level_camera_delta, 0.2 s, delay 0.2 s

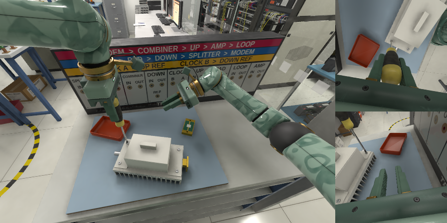R -7 363 409, -87 46 -19, -22 0 98, 20. L -149 271 275, 0 100 0, 10 0 -100, 29. Base. Head -7 44. Camera 491, 0 70 72, 100 0 0

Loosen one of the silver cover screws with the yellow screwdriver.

R500500500 L501501499499398500471
